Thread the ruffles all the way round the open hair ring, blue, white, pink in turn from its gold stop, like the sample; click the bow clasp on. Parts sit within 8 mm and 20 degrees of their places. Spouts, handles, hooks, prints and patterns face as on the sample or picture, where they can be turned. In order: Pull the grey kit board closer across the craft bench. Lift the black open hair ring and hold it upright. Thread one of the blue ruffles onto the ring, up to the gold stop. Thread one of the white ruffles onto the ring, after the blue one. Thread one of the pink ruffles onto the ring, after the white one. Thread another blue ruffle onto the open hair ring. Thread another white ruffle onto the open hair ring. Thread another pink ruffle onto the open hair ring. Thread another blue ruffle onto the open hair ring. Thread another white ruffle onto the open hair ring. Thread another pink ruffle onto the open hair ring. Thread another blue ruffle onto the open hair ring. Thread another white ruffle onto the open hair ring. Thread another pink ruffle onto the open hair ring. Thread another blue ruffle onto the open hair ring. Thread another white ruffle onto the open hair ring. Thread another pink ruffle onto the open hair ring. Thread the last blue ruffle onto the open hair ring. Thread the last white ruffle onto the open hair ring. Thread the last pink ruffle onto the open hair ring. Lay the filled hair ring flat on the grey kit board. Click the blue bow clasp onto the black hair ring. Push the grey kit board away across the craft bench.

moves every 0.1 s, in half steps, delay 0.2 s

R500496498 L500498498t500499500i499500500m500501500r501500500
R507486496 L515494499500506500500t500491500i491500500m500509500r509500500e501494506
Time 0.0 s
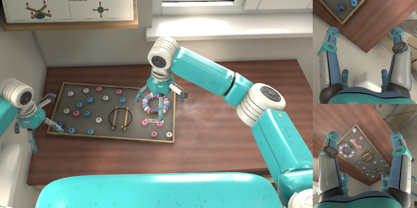C555 R510689387500600499400500495126t500427623i572500623m500572623r428500623e573648355 L408715368500600499600500505126t500573623i573500623m500427623r427500623e381674303

R518470494e523474508 L537490501500516500500t500488500i488500500m500512500r512500500e500484518
R529450491e538448511 L571480503502532500500t500489500i489500500m500511500r511500500e501470537
R540434487e551428512 L608474504502546500500t500492500i489500500m500511500r511500500e517472556
R545426484e552424507 L625470504500554500500t500494500i489500500m500511500r511500500e534470572
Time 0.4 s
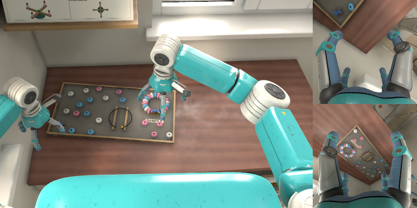C555 R512685386500600499400500495126t500427623i572500623m500572623r428500623e576646356 L414714369500600499600500497112t500563623i563500624m500437624r437500624e381672305

R500498500500500500500e500500500 L500498500500500500500t500495500i489500500m500511500r511500500
Lt500495500i489500500m500511500r511500500
Lt500494500i489500500m500511500r511500500
Lt500492500i489500500m500511500r511500500
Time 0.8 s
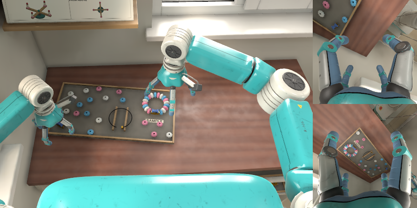C555 R515680385500600499400500495126t500427623i572500623m500572623r428500623e581638357 L422713369500600500599500484089t500554624i549500623m500451623r451500624e382670310

Lt500491500i488500500m500512500r512500500
Lt500491500i488500500m500512500r512500500
Lt500491500i487500500m500513500r513500500
Lt500488500i492500500m500508500r508500500
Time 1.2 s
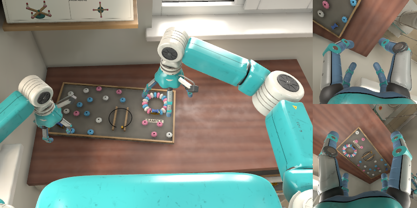C555 R515679385500600500400500495126t500427623i572500623m500572623r428500623e581638357 L422713369500600500599500484065t500544624i535500624m500465624r465500624e382670310

Lt500487500i494500500m500506500r506500500
Lt500487499i496500499m500504499r504500499
R507490496 L508496500502502499500t500492497i485500495m500515495r515500495
R522476493e527476500 L523494506506504493500t500497500i498500500m500502500r502500500
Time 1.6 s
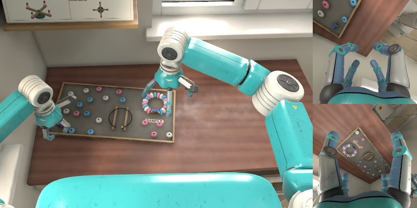C555 R515679385500600500400500495126t500427623i572500623m500572623r428500623e581638357 L422713369500600500599500484041t500529623i526500623m500474623r474500623e382670310

R541458494e546458499 L548492514512508486500t500493498i491500497m500509497r509500497
R556444491e554442497 L579488523520514478500t500485494i483500491m500517491r517500491
R558442490e553448492 L600486531525516473500t500500501i505500501m500495501r495500501
R550448490e543460492 L607486532528518472500i510500504m500490504r490500504
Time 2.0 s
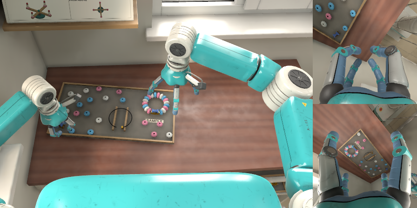C555 R521673385500600500400500495126t500427623i572500623m500572623r428500623e586633357 L430712372507600506598494479026t500522622i518500621m500482621r482500621e383671311

R533464492e533472492 L607486534530518470500
L605488534528518470500
R503496497 L590490528523516475500
L565492520517512481500
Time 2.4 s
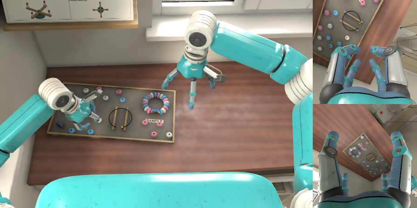C555 R531664383500600500400500495126t500427623i572500623m500572623r428500623e596624356 L453709380530592523591479464033t500523623i523500623m500477623r477500623e391677314

L538494511511506488500
L516496504505502495500
hold
hold
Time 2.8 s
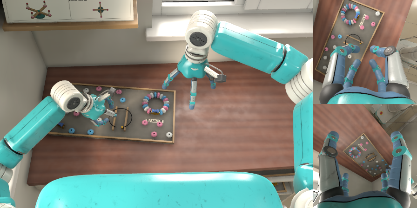C555 R531664383500600500400500495126t500427623i572500623m500572623r428500623e596624356 L466708384543585530585473455034t500524623i524500623m500476623r476500623e398681315

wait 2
R500496498 L501496496
R501494496
L499496496
L499496498
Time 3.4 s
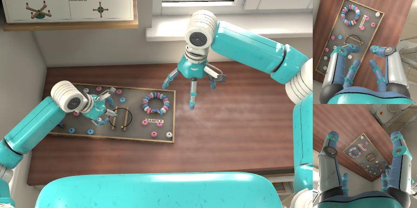C555 R531664383500600500400500495126t500427623i572500623m500572623r428500623e596623356 L466708384543585531585473455034t500524623i524500623m500476623r476500623e398681315

hold
hold
B498500500
B490500500
B479500500
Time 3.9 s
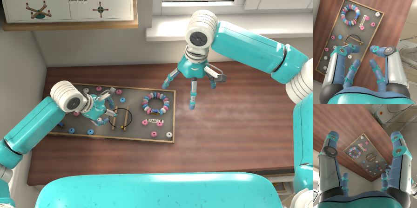C555 R531664383500600500400500495126t500427623i572500623m500572623r428500623e596623356 L466708384543585530585473455034t500524623i524500623m500476623r476500623e398681315

B469500501
B459500501
B449500502
B443500502
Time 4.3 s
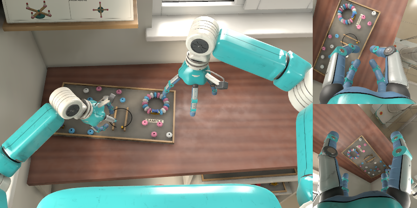C555 R531664375500600499400500495126t500427623i572500623m500572623r428500623e597623347 L467708376543585530585473455034t500524623i524500623m500476623r476500623e398681307

B438500503
B435500503
B434500503
B436500503
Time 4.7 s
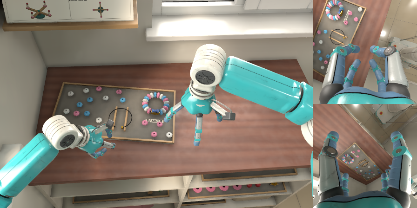C555 R532664347500600500400500494126t500427623i572500623m500572623r428500623e598623316 L468708348543585531585473455034t500524623i524500623m500476623r476500623e400681275

B440500503
B447500502
B454500502
B464500502
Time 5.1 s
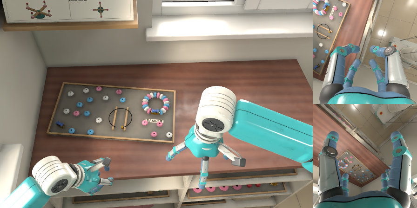C555 R533664320500600500400500494126t500427623i572500623m500572623r428500623e599623291 L469708321543585531585473455034t500524623i524500623m500476623r476500623e401681249

B476500502
B487500502
B497500499
B504500492
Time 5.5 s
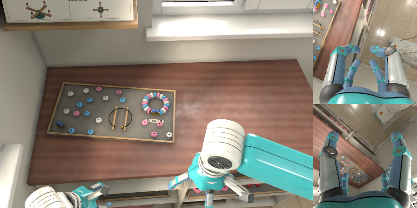C555 R534664307500600500400500494126t500427623i572500623m500572623r428500623e600623281 L469707307543585531585473455034t500524623i524500623m500476623r476500623e402681239

R500498502 B510500481
L502498499 B516499468
R502498499 L502498499500502500500 B520498458
B524497453
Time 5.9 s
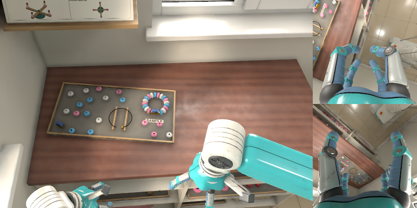C555 R536664308500600500400500497126t500427623i572500623m500572623r428500623e603623280 L472708311544585530584473453034t500524623i524500623m500476623r476500623e403681246

R504500503 L502498502 B529495449
L502498500 B533494446
B535492447
B538491448
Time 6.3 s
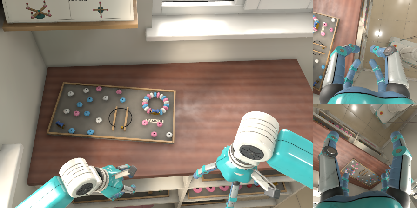C555 R556664313500600500401500514126t500427623i572500623m500572623r428500623e617623273 L493708327548585521574473438034t500524623i524500623m500476623r476500623e415681278

B540489447
B542487444
L502498500 B544485441
B545483441
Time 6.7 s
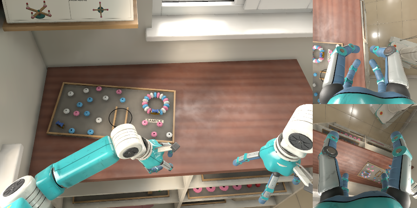C555 R578664318500600500406500533126t500427623i572500623m500572623r428500623e628623268 L518708343551585512561473425034t500524623i524500623m500476623r476500623e429681306

B545481441
B545479443
B545477446
B543475450
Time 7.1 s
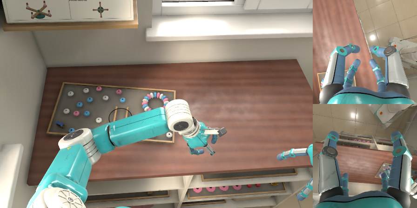C555 R605664317500600500416500554126t500427623i572500623m500572623r428500623e642623257 L554708356553585499541473413034t500524623i524500623m500476623r476500623e458681341

B540474454
B536472460
B532470468
B528469475
